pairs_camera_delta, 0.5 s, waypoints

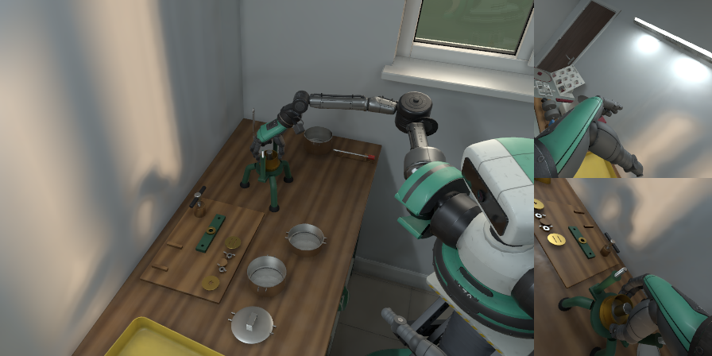R 7 -71 1501, 4 73 68, -100 8 -3, 51, tips 15 13 124, 24 78 126, 6 79 126, -10 43 56, -22 42 51. L 126 207 575, -73 -41 55, 68 -35 65, 96, tips 15 12 123, 21 -106 124, 4 -106 125, -13 -107 122, -28 -104 102. Base. Camera 1068, 0 -76 -64

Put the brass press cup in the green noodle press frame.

R: position x=+0 y=+9 z=+8 rotation rx=+0.1 ry=+0.0 rz=+0.0 grip=-15 thumb thumb_x=+1 thumb_y=+20 thumb_z=-3 index index_x=-1 index_y=-10 index_z=-1 middle middle_x=+0 middle_y=-11 middle_z=-3 ring ring_x=+0 ring_y=-1 ring_z=+0 little little_x=+0 little_y=+0 little_z=+0 | L: position x=+0 y=+0 z=-1 | base forward=+0 left=+0 turn_left=+0.0
